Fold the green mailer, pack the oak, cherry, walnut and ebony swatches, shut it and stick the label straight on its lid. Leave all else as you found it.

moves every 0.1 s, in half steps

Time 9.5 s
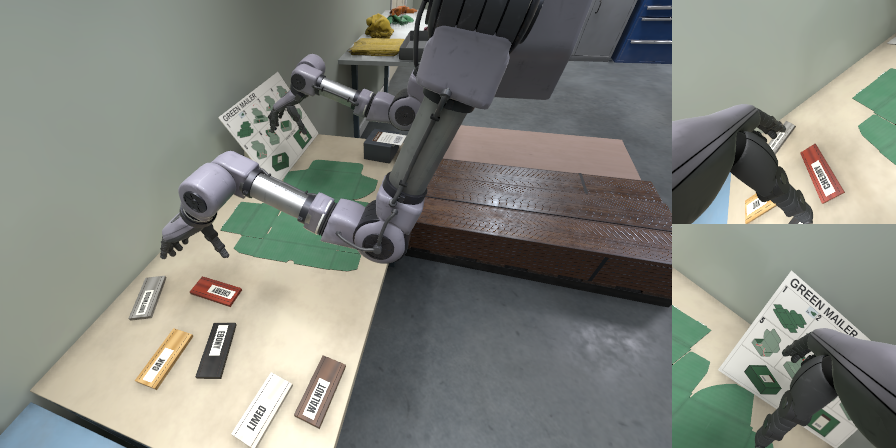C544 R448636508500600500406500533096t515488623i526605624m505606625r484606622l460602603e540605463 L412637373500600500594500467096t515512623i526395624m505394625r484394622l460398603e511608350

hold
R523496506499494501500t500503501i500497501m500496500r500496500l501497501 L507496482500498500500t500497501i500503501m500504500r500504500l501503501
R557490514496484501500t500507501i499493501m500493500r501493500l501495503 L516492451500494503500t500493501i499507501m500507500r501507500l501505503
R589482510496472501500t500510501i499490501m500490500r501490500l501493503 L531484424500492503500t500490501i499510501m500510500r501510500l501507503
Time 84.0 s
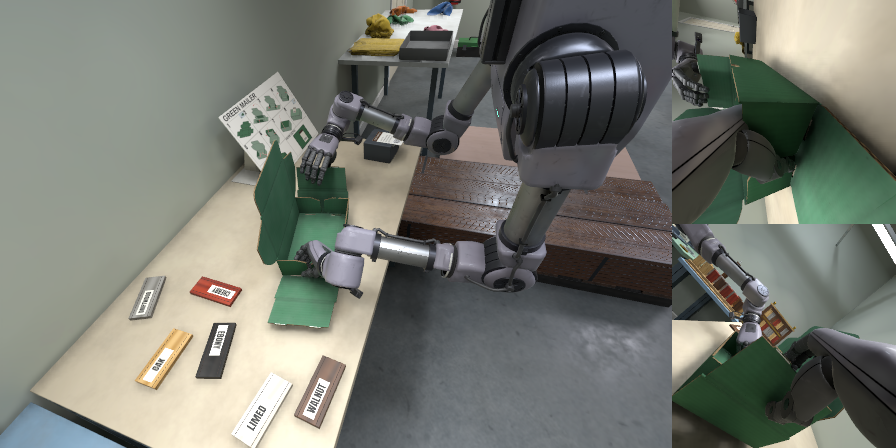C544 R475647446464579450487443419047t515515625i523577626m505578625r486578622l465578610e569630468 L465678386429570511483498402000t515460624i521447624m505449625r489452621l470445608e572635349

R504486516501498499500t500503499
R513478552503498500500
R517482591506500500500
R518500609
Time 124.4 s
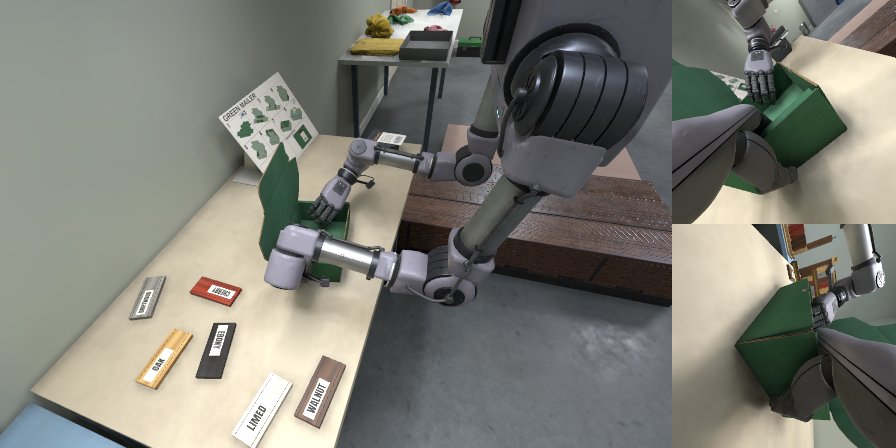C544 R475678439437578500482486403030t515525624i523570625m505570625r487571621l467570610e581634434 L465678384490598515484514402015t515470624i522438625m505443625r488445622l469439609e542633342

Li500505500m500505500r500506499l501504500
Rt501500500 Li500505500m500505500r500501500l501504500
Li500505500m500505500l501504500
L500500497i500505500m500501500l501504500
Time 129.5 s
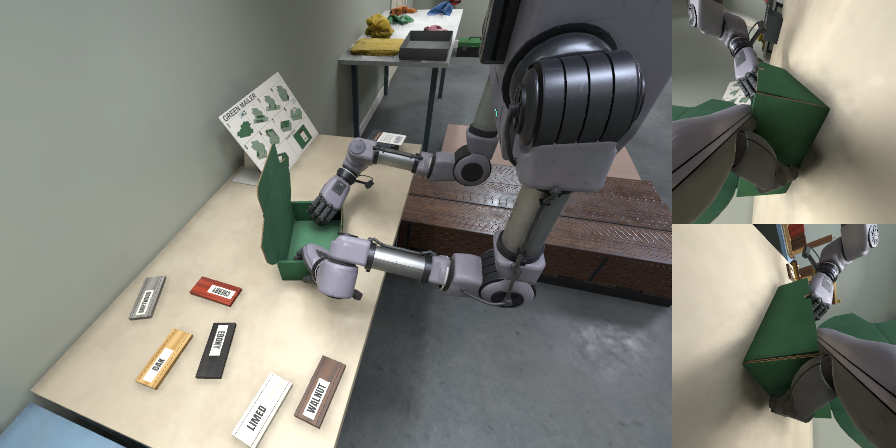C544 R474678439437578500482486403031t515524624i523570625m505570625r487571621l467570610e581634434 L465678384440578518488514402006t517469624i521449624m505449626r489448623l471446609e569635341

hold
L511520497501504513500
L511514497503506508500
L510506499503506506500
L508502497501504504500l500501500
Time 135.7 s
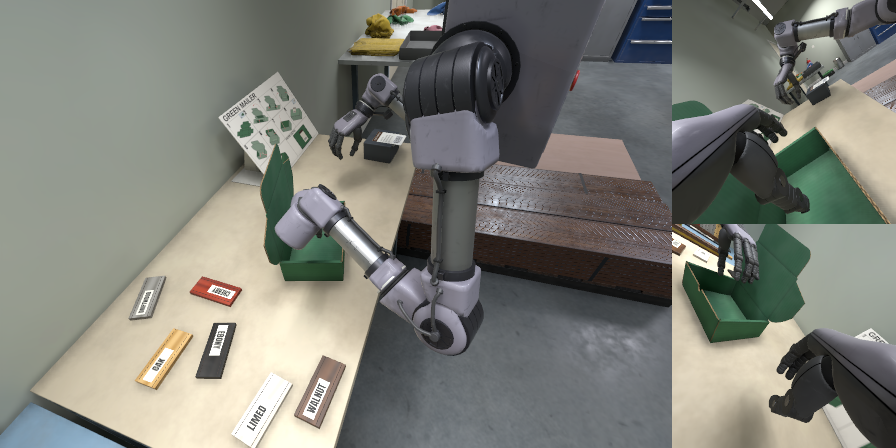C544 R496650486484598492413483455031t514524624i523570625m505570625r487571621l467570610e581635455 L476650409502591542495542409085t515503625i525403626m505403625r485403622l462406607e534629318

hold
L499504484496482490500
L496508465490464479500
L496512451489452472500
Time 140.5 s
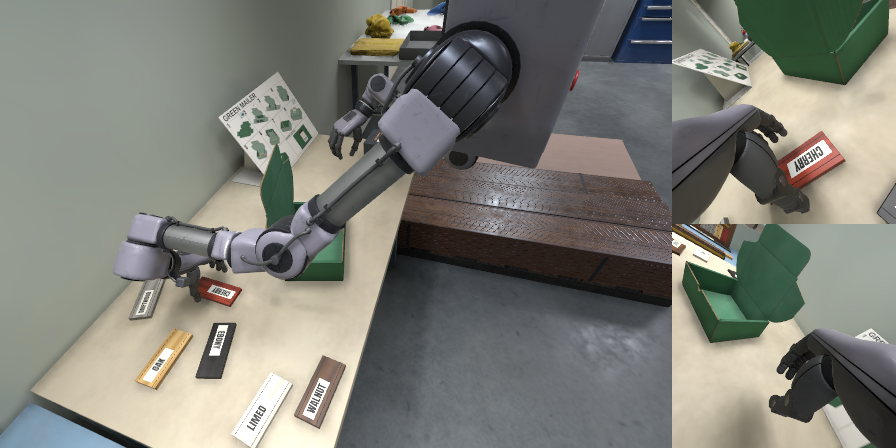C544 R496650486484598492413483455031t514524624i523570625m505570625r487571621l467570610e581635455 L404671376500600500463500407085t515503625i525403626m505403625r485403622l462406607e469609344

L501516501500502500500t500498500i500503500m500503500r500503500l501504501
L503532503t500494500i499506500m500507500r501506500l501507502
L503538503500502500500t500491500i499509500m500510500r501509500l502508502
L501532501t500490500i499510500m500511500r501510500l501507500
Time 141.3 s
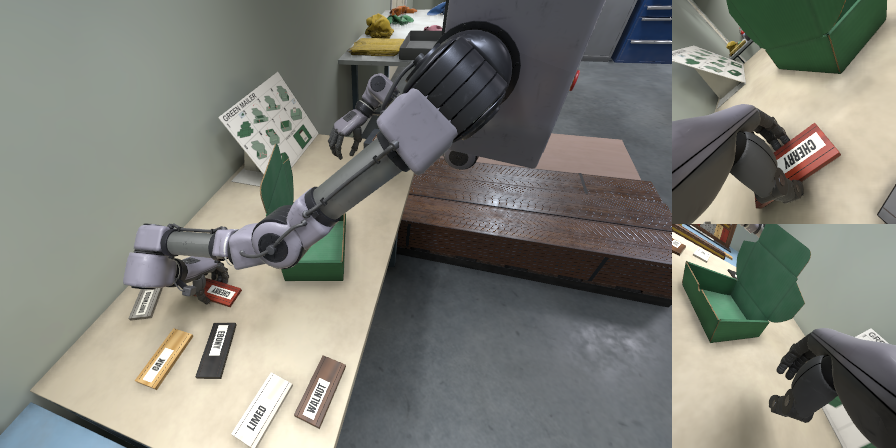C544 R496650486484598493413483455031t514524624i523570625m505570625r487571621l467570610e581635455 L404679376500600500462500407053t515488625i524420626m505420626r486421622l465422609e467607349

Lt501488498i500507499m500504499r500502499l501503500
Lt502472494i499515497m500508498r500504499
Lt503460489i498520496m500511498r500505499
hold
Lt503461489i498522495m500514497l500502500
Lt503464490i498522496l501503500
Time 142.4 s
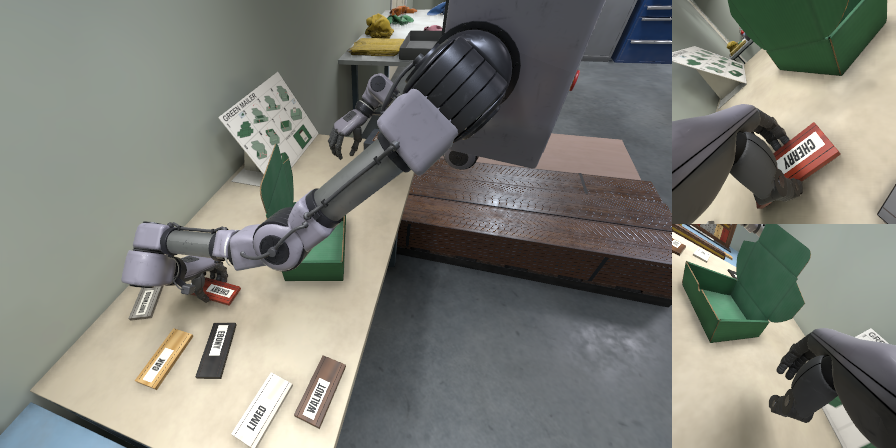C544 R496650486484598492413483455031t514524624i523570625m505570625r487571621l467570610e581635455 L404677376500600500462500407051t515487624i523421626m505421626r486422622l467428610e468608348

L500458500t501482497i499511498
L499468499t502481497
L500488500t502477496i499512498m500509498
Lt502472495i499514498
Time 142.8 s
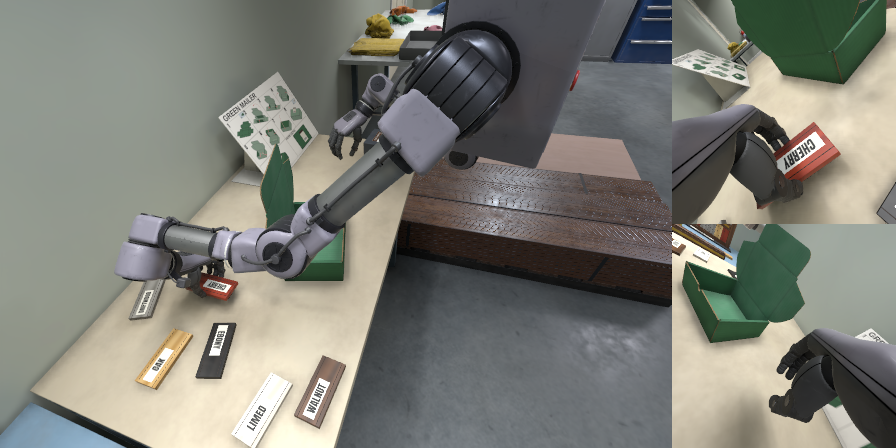C544 R496650486484598492413483455031t514524624i523570625m505570625r487571621l467570610e581635455 L404672376500600500462500407051t515487624i523422625m505422625r487423622l467428610e469609345

Lt502471494i499515498m500510498r500503499
L503500497501500499500
L521500479t503471494
L547500456503498497500
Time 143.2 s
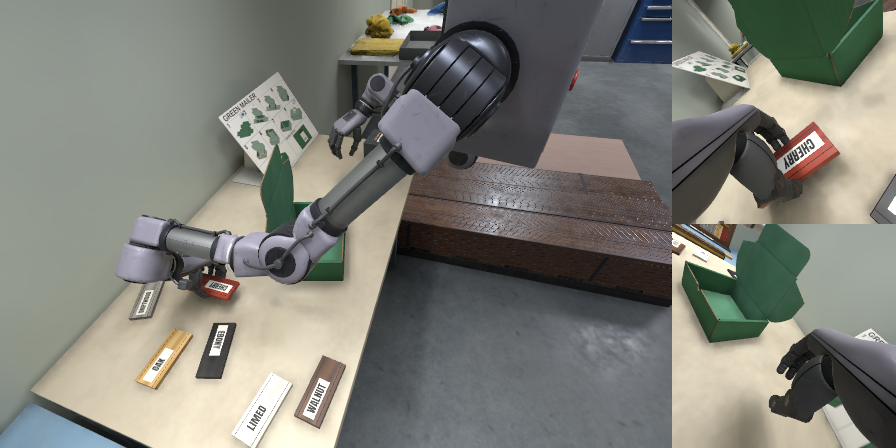C544 R496650486484598493413483455031t514524624i523570625m505570625r487571621l467570610e581635455 L407672374500600501462501407051t515487624i523421626m505421626r487424621l467428610e471610342

L572500436501498496500t503473495r500501500
L586496428497498497500
L593492429493498499500t503474495
L598490434490500499500t503475496i499514498
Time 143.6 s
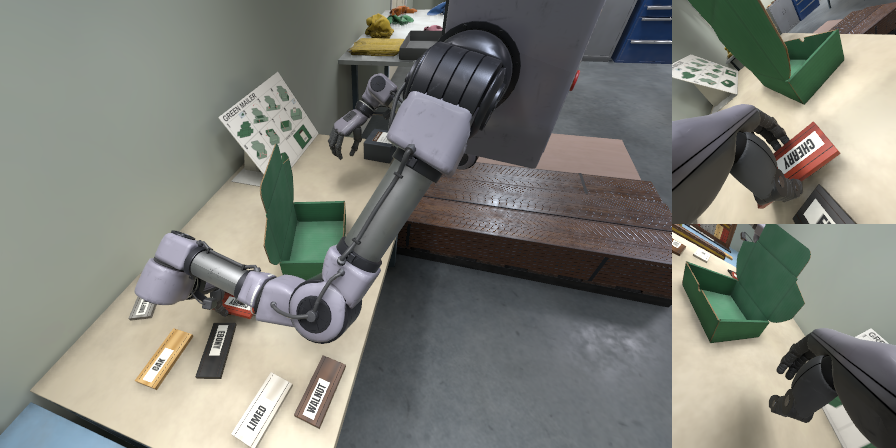C544 R496650486484598492413483455031t514524624i523570625m505570625r487571621l467570610e581635455 L425671359501600497464498407051t515487624i523421626m505421626r487424621l467428610e486614317

L602488438486502497500
L603484442483504497500
L606480456479508499500t502476496
L607476472477514500500
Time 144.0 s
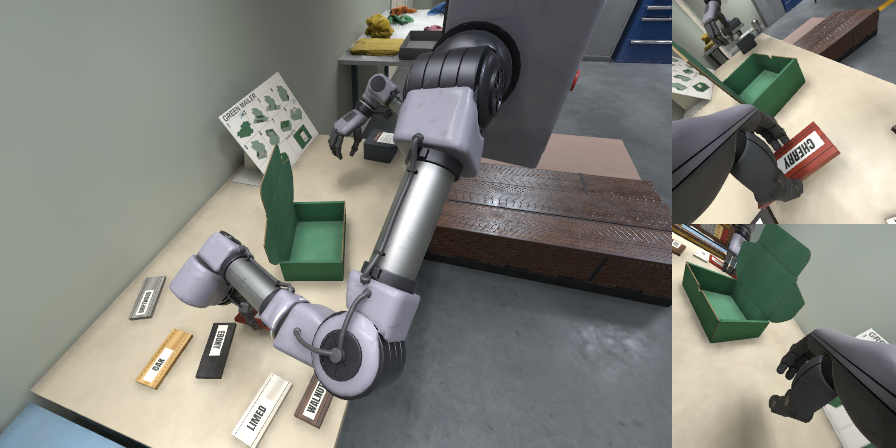C544 R496650486484598492413483455031t514524624i523570625m505570625r487571621l467570610e581635455 L447667348501599483459485410051t515487624i523421626m505421626r487424621l467428610e497602293

L609468504482518504500r500500501
L599462537490518507500
L582460571501512513500
L559462591513502513500m500510497r500501500
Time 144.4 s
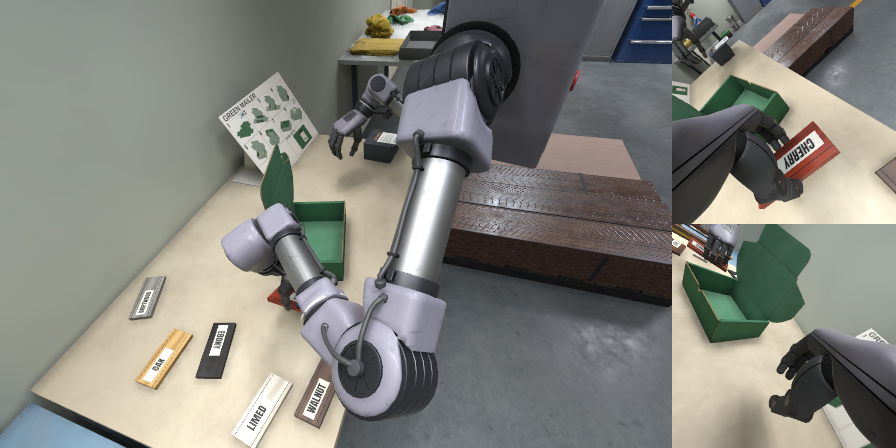C544 R496650486484598492413483455031t514524624i523570625m505570625r487571621l467570610e581635455 L465660357492597479452478415051t515487624i523421626m505421626r487424622l467428610e504596285

L540466605518490510500
L524470612523478506500
L514478616524470501500
L508484613524468499500
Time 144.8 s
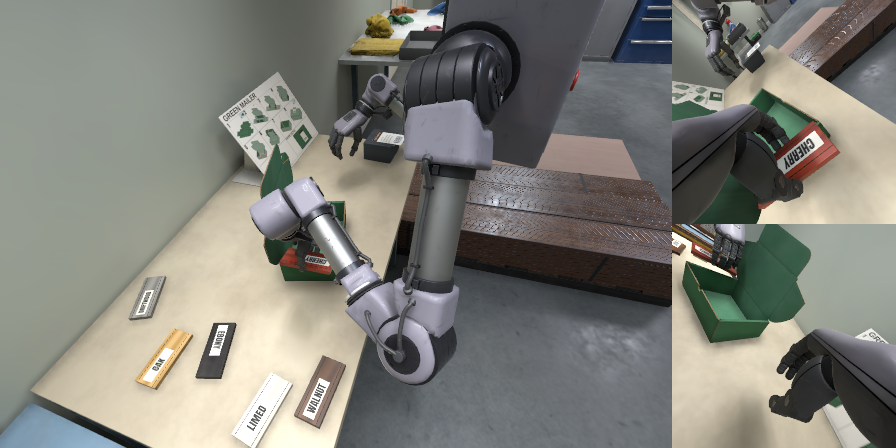C544 R496650486484598493413483455031t514524624i523570625m505570625r487571621l467570610e581635455 L470654380491599493467490406051t515487624i523421626m505422626r487425622l467428610e518620304

L504494606520468494500
L501500600514466492500
L501508586507470490500
L503516571503474489500
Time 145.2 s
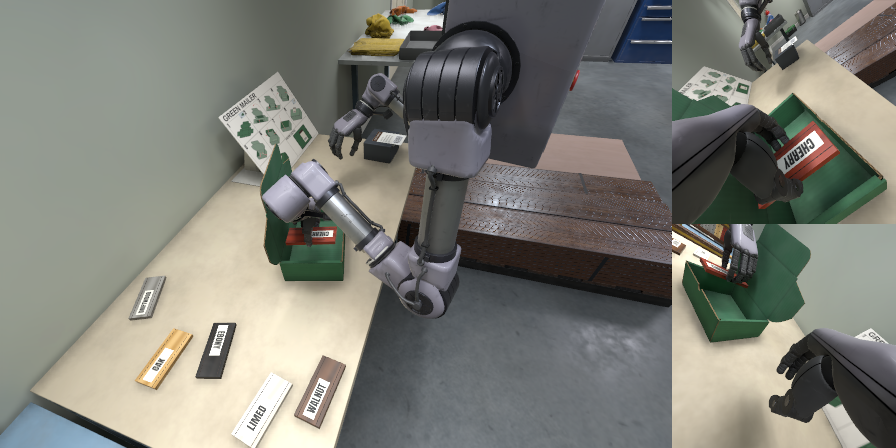C544 R496650486484598493413483455031t514524624i523570625m505570625r487571621l467570610e581635455 L471655400498600501490500401051t515487624i523421626m505422626r487425622l467428610e531635338

L503530542500484492500
L501538513
L500528497
hold
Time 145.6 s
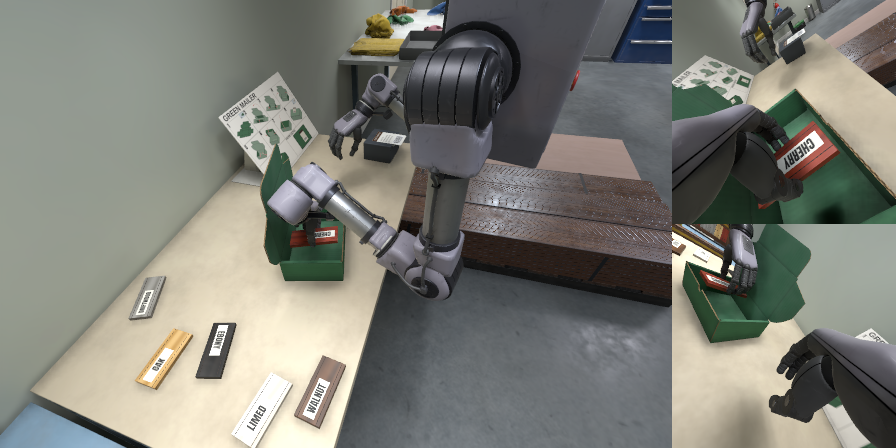C544 R496650486484598492413483455031t514524624i523570625m505570625r487571621l467570610e581635455 L472661404501600500494500400051t515487624i523421626m505422626r487425622l467428610e536636348

hold
hold
L500526500
L500550500
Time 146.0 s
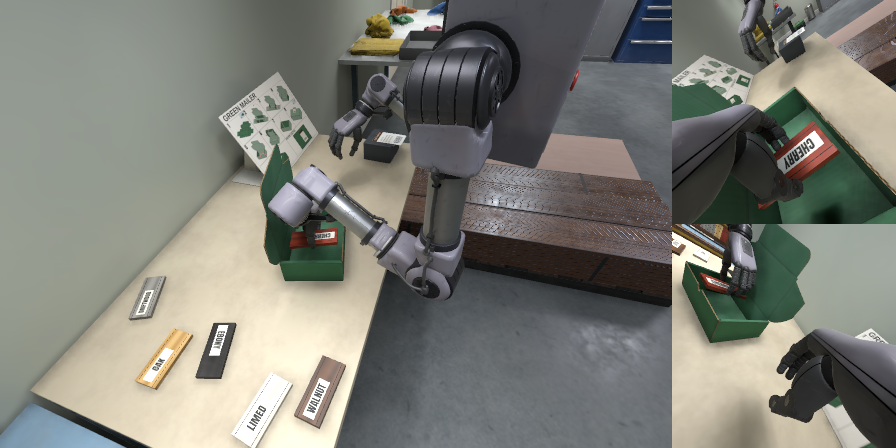C544 R496650486484598492413483455031t514524624i523570625m505570625r487571621l467570610e581635455 L471664404500600500494500400051t515487624i523421626m505422626r487425622l467428610e537636348

L500560500
L500554500
L500546500
L500538500
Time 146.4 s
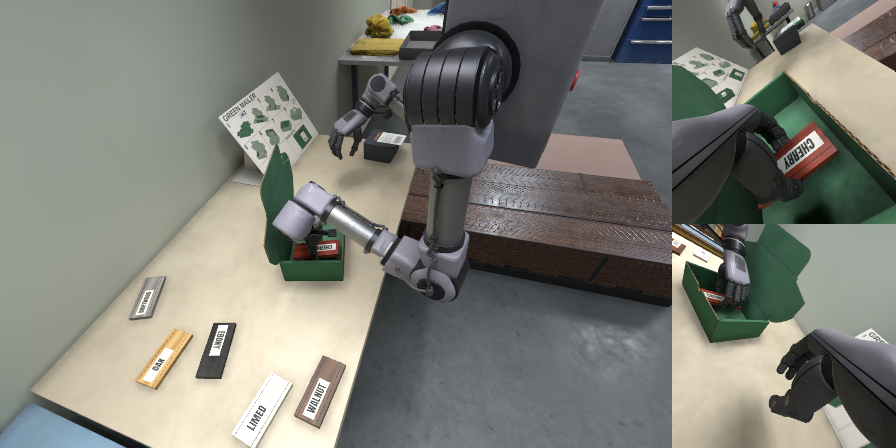C544 R496650486484598493413483455031t514524624i523570625m505570625r487571621l467570610e581635455 L471675404501600500494500400051t515487624i523421626m505422626r487425622l467428610e539635347

L500528500
L500522500
hold
hold
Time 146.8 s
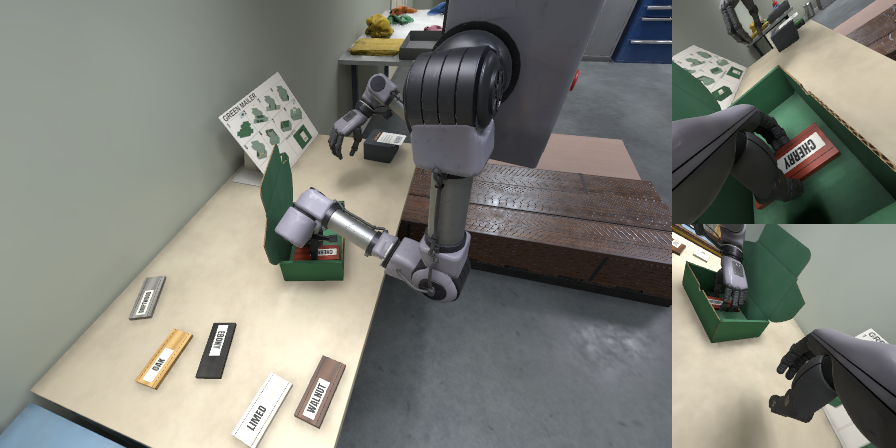C544 R496650486484598493413483455031t514524624i523570625m505570625r487571621l467570610e581635455 L471678404500600501494501400051t515487624i523422626m505422625r487425621l467428610e539635346

hold
Lt501487499i500507499m500505499
Lt500501500i500501500m500501500
Li500499500m500499500r500499500l500499500
L500502500
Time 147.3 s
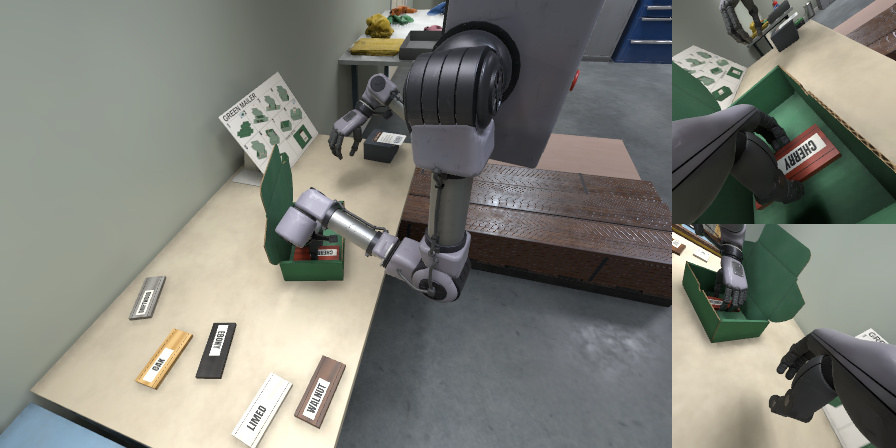C544 R496650486484598492413483455031t514524624i523570625m505570625r487571621l467570610e581635455 L471678404500600501494501400054t515490625i523421626m505421626r487425621l467428610e539635346

Lt500499500i500499500m500499500r500498500l500498500
Lt500501500i500498500m500498500r500498500l500498500
Lt500504500i500495500m500495500r499494500l499495500
Lt500507500i501492500m500492500r499488501l498492500
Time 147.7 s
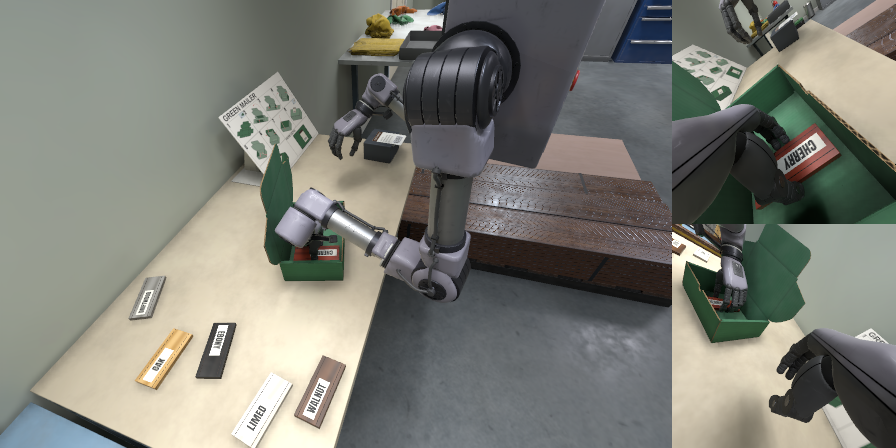C544 R496650486484598492413483455031t514524624i523570625m505570625r487571621l467570610e581635455 L471679404500600500494500400058t515491625i524418626m505418626r486421621l466425610e539635346

Lt500508500i501491500m500490500r499486500l497484499
Lt500508500i501490500m500490500r499488500l497485498
Lt500507500i501491500m500491500r499491500l497488497
hold
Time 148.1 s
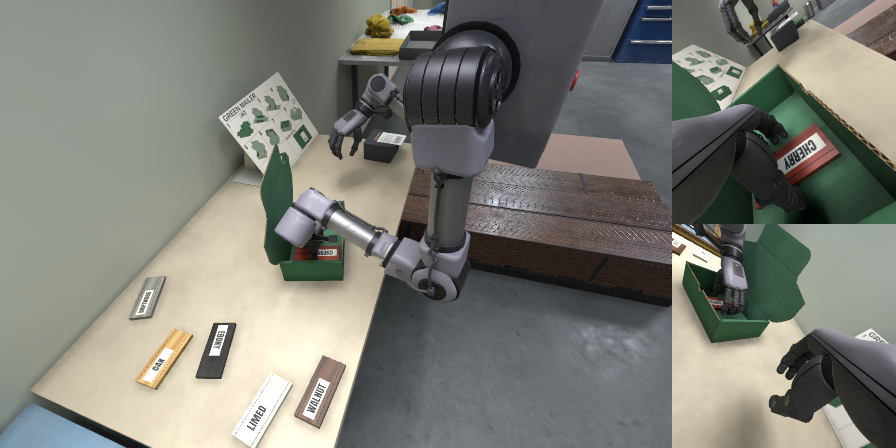C544 R496650486484598492413483455031t514524624i523570625m505570625r487571621l467570610e581635455 L471679404500600500494500400081t515501625i525405626m505406626r485405622l462407608e539635346

hold
hold
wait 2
L500498500
L500496500
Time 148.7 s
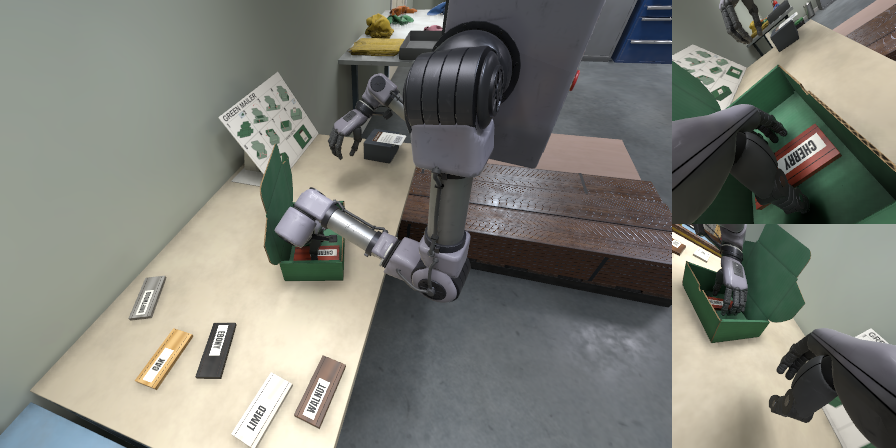C544 R496650486484598492413483455031t514524624i523570625m505570625r487571621l467570610e581635455 L471678404500600500494500400085t515503625i525403626m505403626r485403622l462404607e539635346

L500488500
L500478500
L500460500
L500440500
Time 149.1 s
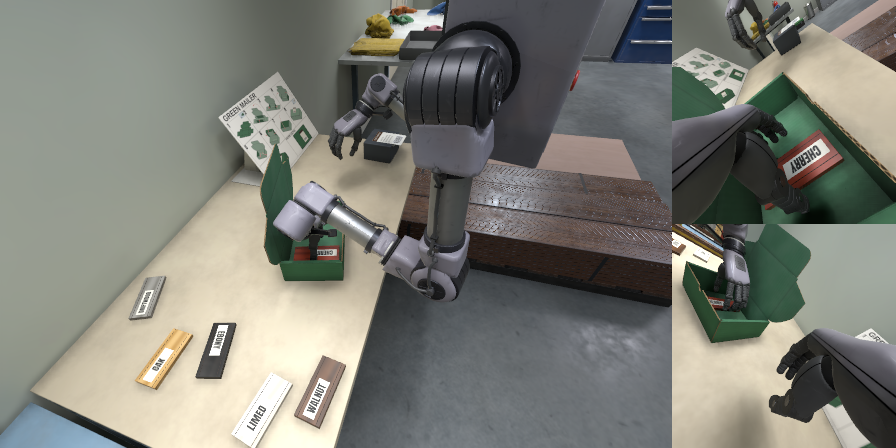C544 R496650486484598492413483455031t514524624i523570625m505570625r487571621l467570610e581635455 L471672404500600500494500400085t515503625i525403626m505403626r485403622l462404607e539635347

L500424500
L500420500
L499430484500510506500
L497454460501526513500
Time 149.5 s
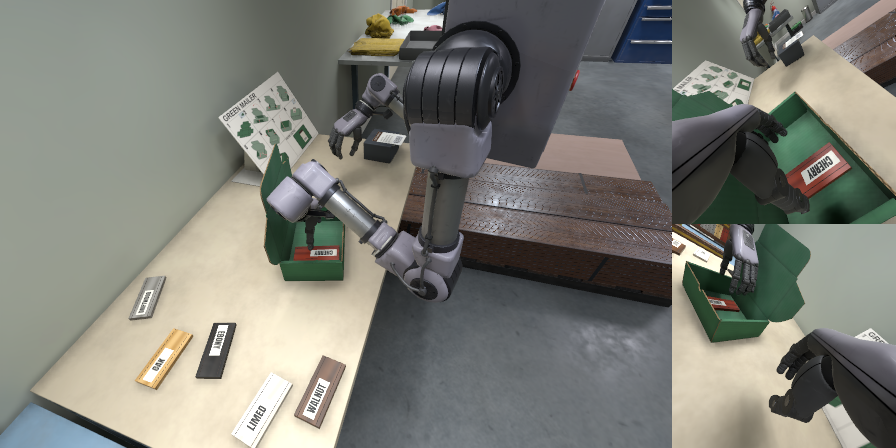C544 R496650486484598493413483455031t514524624i523570625m505570625r487571621l467570610e581635455 L471657402497600501489500401085t515503625i525403626m505403626r485403622l462404607e535636347

L499476431499542518500
L497486409494552520500
L496492397489558517500
L493496391483556511500
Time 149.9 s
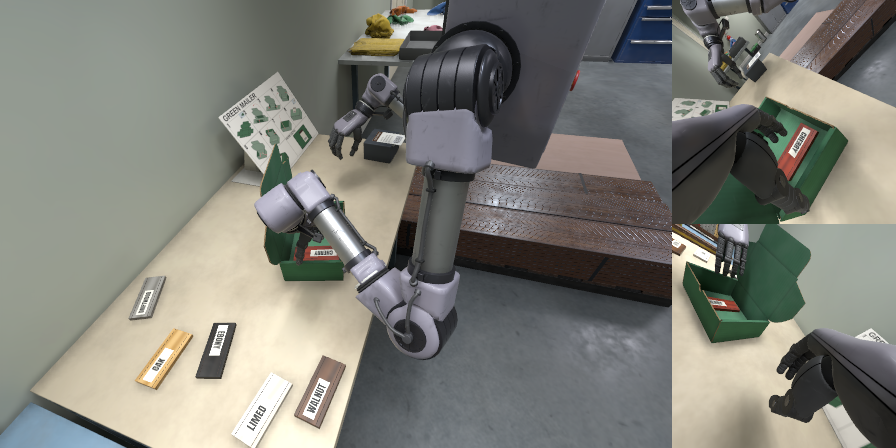C544 R496650486484598492413483455031t514524624i523570625m505570625r487571621l467570610e581635455 L470654383484599499454491412085t515503625i525403626m505403626r485403622l462404607e523628316

L487500388479550507500
L480506387476542501500
L470510385475528494500
L456512385475512492500
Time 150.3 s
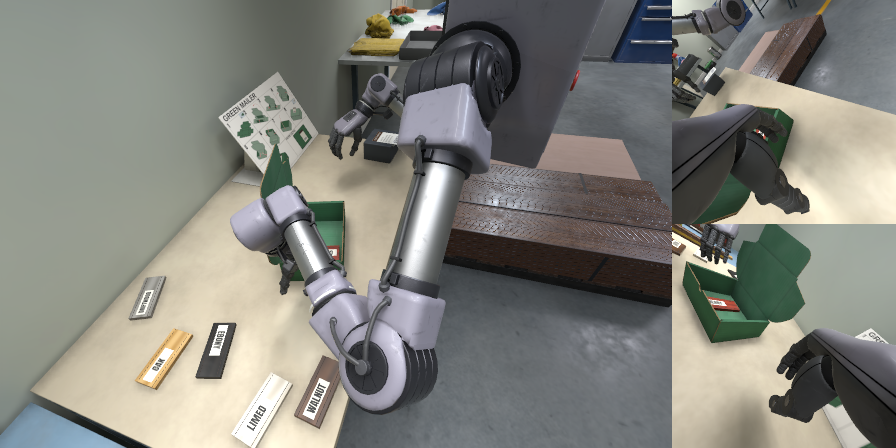C544 R496650486484598492413483455031t514524624i523570625m505570625r487571621l467570610e581635455 L465655359482598487433478429085t515503625i525403626m505403626r485403622l462404607e505602289

L438512395477488489500
L421510412483464489500
L412506432490448493500
L409504452494442500500
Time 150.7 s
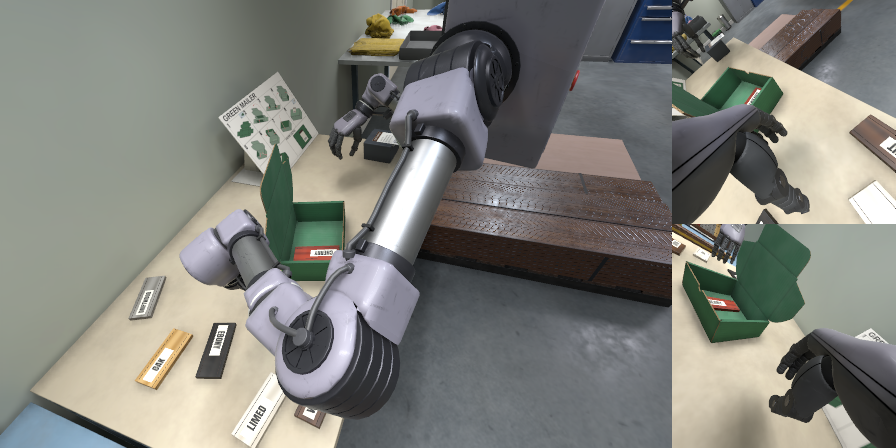C544 R496650486484598492413483455031t514524624i523570625m505570625r487571621l467570610e581635455 L449657341494596473452474416085t515503625i525403626m505403626r485403622l462404607e492580281

L411504465497438503500
L412504475501436504500
L414500479504436507500
L412500480506436508500
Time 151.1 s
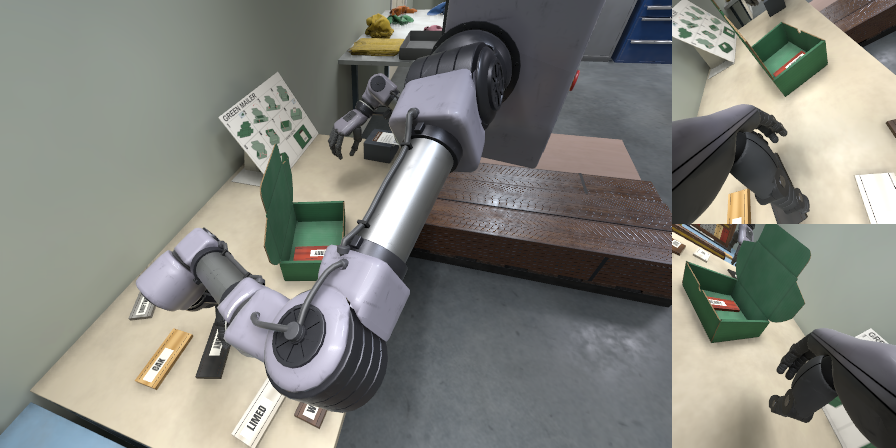C544 R496650486484598492413483455031t514524624i523570625m505570625r487571621l467570610e581635455 L431657336504597474496475403085t515503625i525403626m505403626r485403622l462404607e490579283

L412502483507438510500
L414502487508438511500
L415502489510438513500
L415504489510438513500
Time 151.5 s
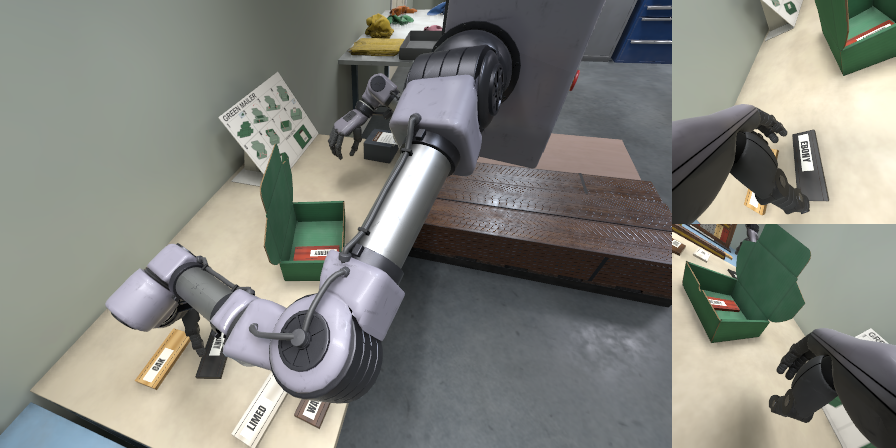C544 R496650486484598493413483455031t514524624i523570625m505570625r487571621l467570610e581635455 L413657333507598484540482410085t515503625i525403626m505403626r485403622l462404607e489585286

L414508490510438513500
L415512492510438513500
L421516492510438513500
L425522490510438513500
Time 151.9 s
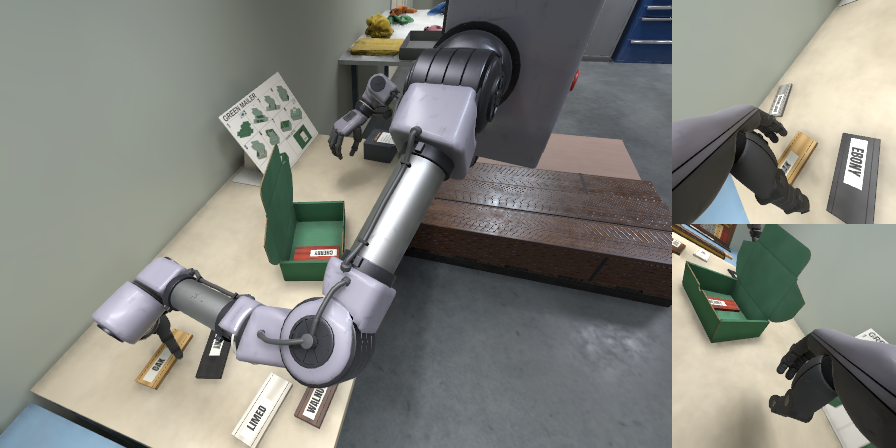C544 R496650486484598493413483455031t514524624i523570625m505570625r487571621l467570610e581635455 L396660330505600494577493436085t515503625i525403626m505403626r485403622l462404607e488596294

L436528493508444511500
L448536496508450508500
L463542500507464507500
L483548503501482504500
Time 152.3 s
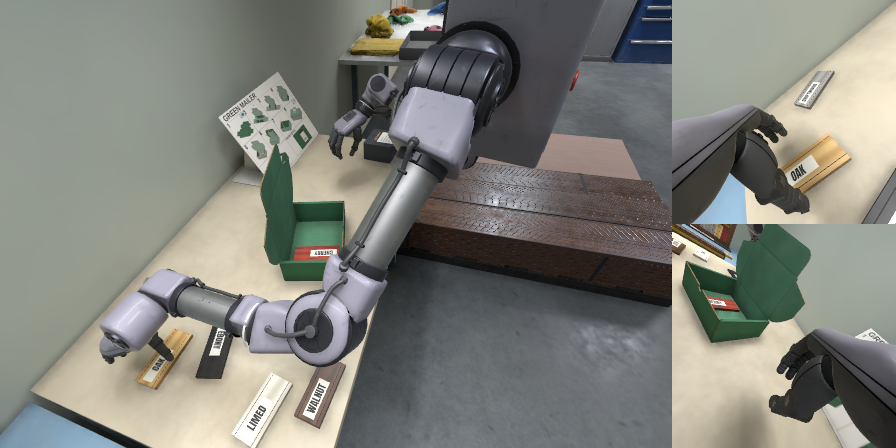C544 R496650486484598493413483455031t514524624i523570625m505570625r487571621l467570610e581635455 L386667329501600501593500463085t515503625i525403626m505403626r485403622l462404607e487606305

L497542503
hold
hold
hold
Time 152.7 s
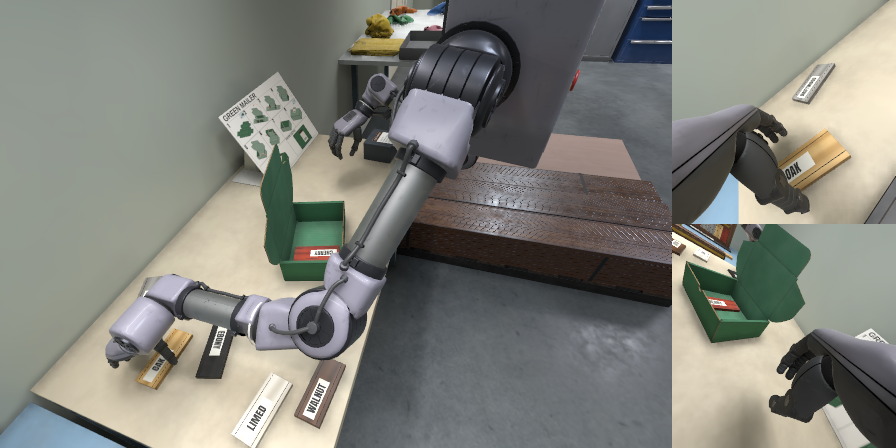C544 R496650486484598492413483455031t514524624i523570625m505570625r487571621l467570610e581635455 L385671329500600500593500464085t515503625i525403626m505403626r485403622l462404607e487609309

hold
L501508510500496500500
L501516516500494500500
L501524513
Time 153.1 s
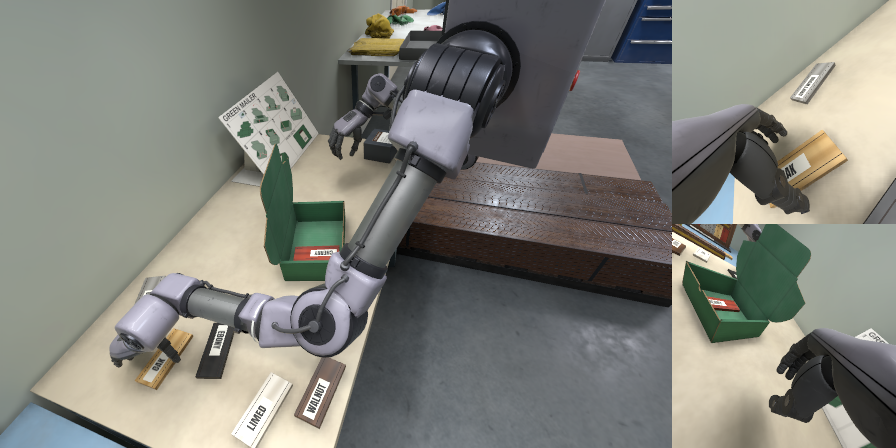C544 R496650486484598493413483455031t514524624i523570625m505570625r487571621l467570610e581635455 L386673332500600500594500466085t515503625i525403626m505403626r485403622l462404607e488611311

L500528506500498500500
L500528500
L500524500
L500516500
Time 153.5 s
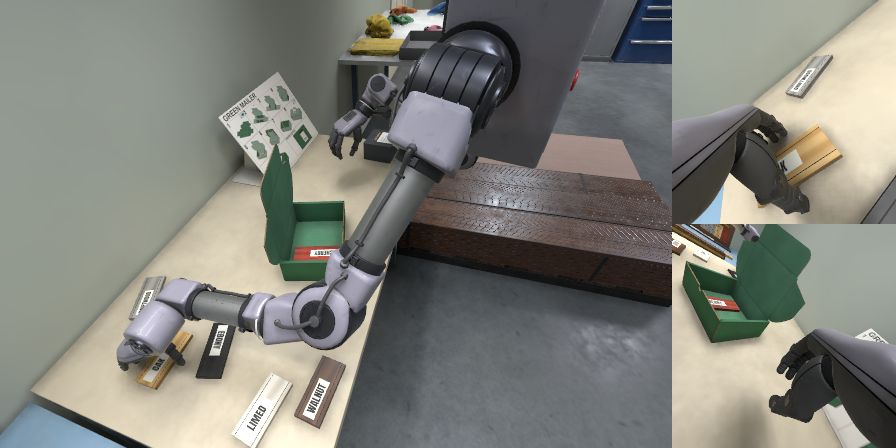C544 R496650486484598493413483455031t514524624i523570625m505570625r487571621l467570610e581635455 L386679332500600500594500466085t515503625i525403626m505403626r485403622l462404607e487613314

L500508500
hold
hold
hold
Lt500499500m500501500r500502500l500501501
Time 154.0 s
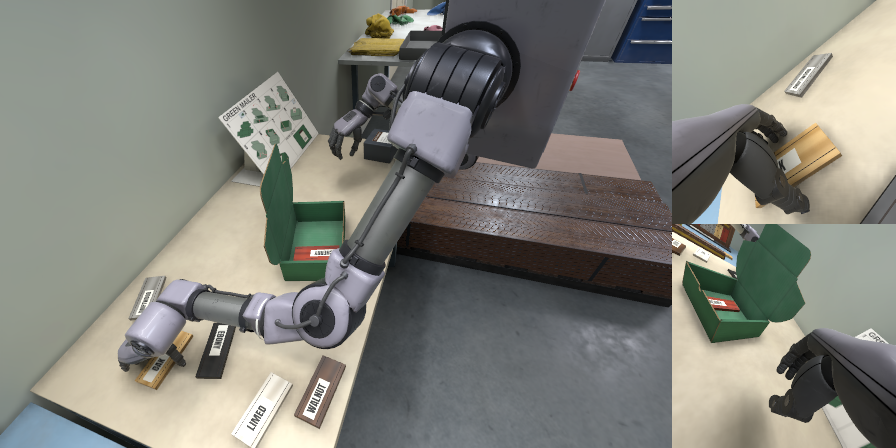C544 R496650486484598492413483455031t514524624i523570625m505570625r487571621l467570610e581635455 L386680332500600500594500466085t515503625i525403626m505403626r485403622l462404607e487614315

Lt500496500i500504500m500504500r500505500l501504502
Lt500492500i499507500m500508500r501508500l501507503
Lt500490500i499510500m500510500r501510500l502508502
Lt500490500i499510500m500511500r501510500l502509501
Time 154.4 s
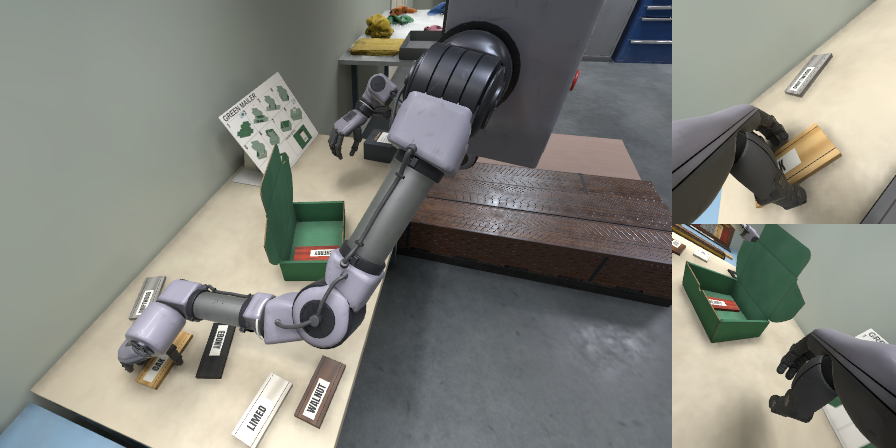C544 R496650486484598492413483455031t514524624i523570625m505570625r487571621l467570610e581635455 L386680332500600500594500466067t515494625i524412626m505413626r486413622l464415610e487614315

Lt500490500i499510500m500511500r501511500l502509500
Lt500490500i499510500m500510500r501510500l501507499
Lt500492500i500504500m500505500r500505500l500501499
Lt500501500i500500499m500501500r500500499l500502500
Lt501486498i500506499m500504499r500502500l501503500
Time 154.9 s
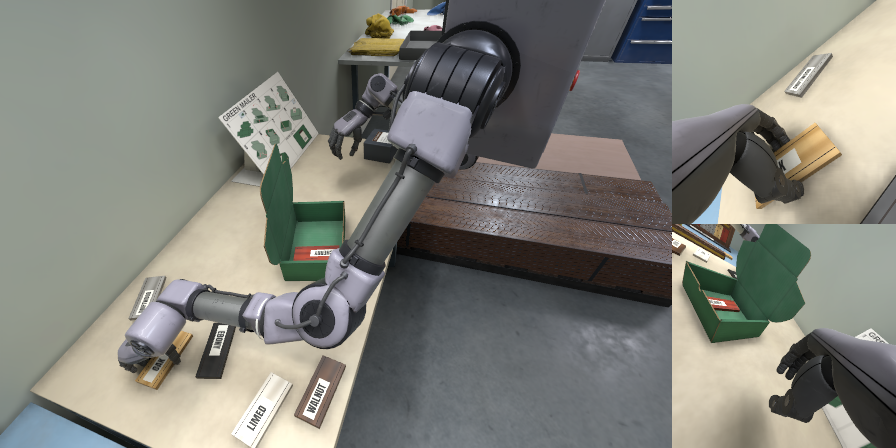C544 R496650486484598492413483455031t514524624i523570625m505570625r487571621l467570610e581635455 L386679332500600500594500466054t515489625i523420626m505421626r486422622l465422609e487614315

Lt502470494i499515498m500508498r500503500
Lt503460489i498520497m500512497r500505500
Lt503462489i498520496r500506499
Li498522495m500515496l501503500
